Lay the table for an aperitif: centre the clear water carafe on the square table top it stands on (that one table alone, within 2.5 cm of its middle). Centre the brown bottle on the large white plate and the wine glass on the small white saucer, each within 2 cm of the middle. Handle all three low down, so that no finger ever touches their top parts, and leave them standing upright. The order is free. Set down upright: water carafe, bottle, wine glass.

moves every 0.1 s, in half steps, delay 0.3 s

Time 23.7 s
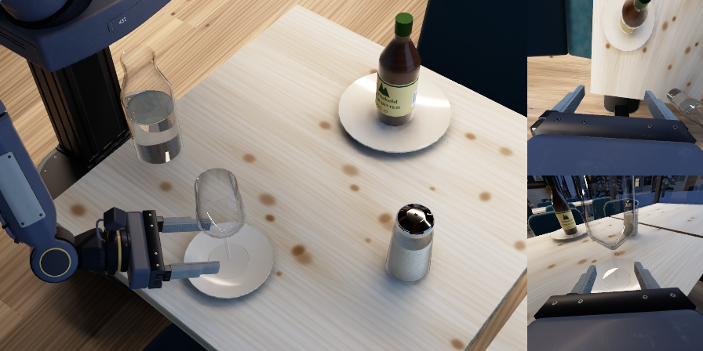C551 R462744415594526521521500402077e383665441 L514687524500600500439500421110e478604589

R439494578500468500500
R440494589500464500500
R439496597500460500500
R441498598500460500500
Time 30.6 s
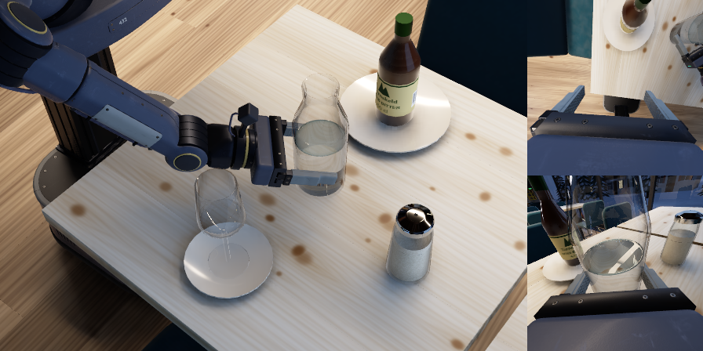C551 R511740453596526506506501400084e402665445 L514687524500600500439500421110e478604589

R499506502
hold
hold
hold
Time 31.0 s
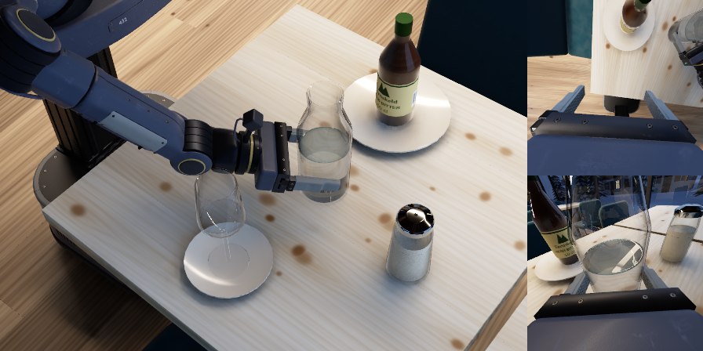C551 R512743453596526504504500400084e404668445 L514687524500600500439500421110e478604589

R499496502500500500500
hold
hold
hold
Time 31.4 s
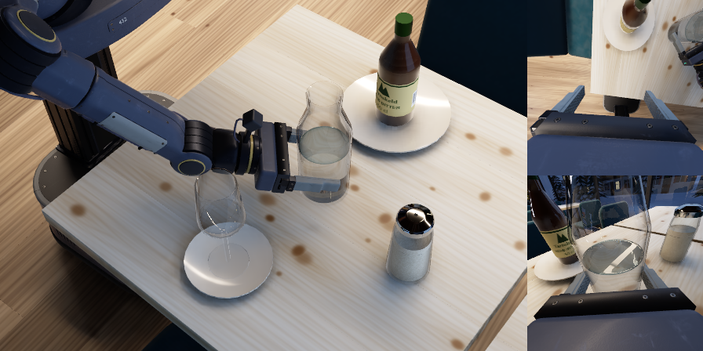C551 R512743453597526504504500400084e405669445 L514687524500600500439500421110e478604589

R499498502500500500526
hold
hold
hold
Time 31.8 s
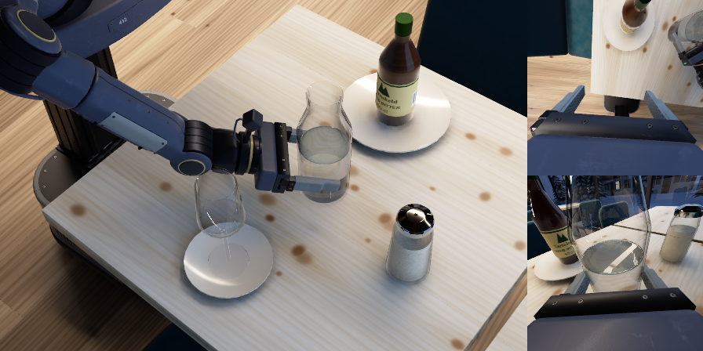C551 R512743453597526504504500400084e404669445 L514687524500600500439500421110e478604589

hold
hold
R493500502
R478502501
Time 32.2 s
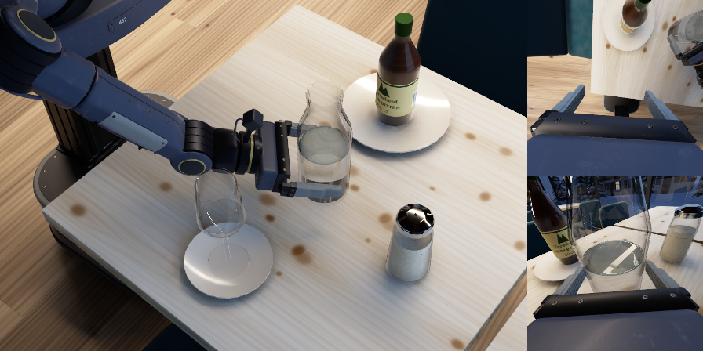C551 R513743453597526504504500400110e405668445 L514687524500600500439500421110e478604589

R458502500
R437500499
R424496499
R420490498
R424480499
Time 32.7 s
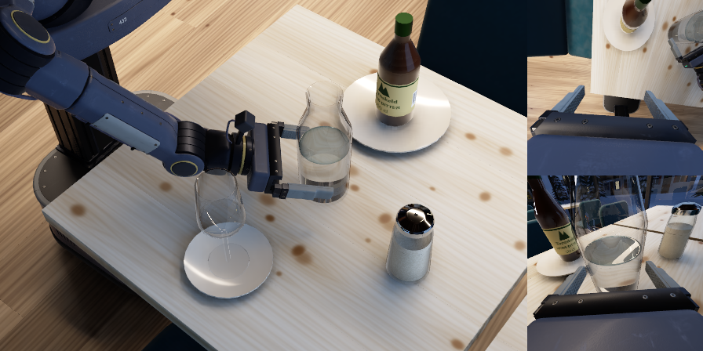C551 R508743453597526504504500400110e402668444 L514687524500600500439500421110e478604589

R432462500
R445456500
R462462500
R477474500
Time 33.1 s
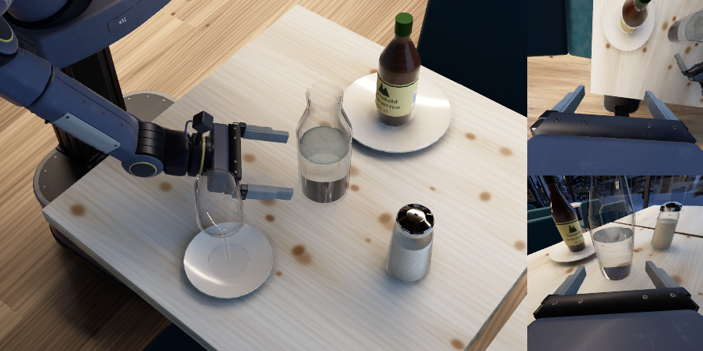C551 R492741452597526504504500400110e390662442 L514687524500600500439500421110e478604589

hold
R497494501
hold
hold
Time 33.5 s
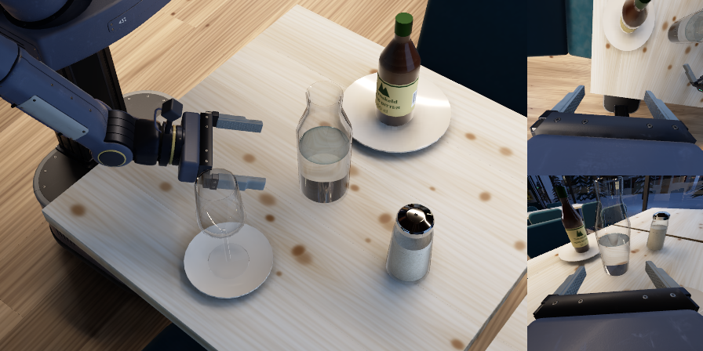C551 R483734452597526504504500400110e383654443 L514687524500600500439500421110e478604589

hold
hold
hold
hold
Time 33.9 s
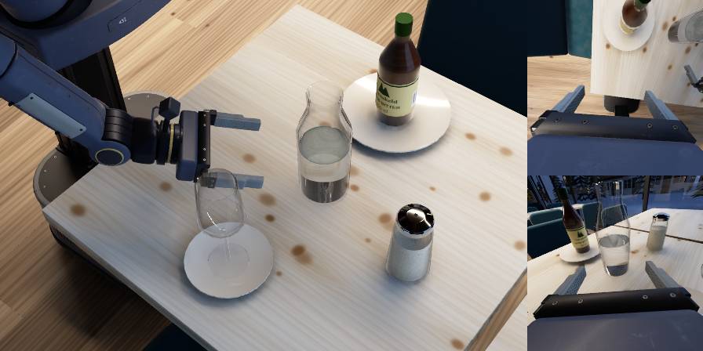C551 R483733451597526504504500400110e383653443 L514687524500600500439500421110e478604589

hold
hold
hold
hold
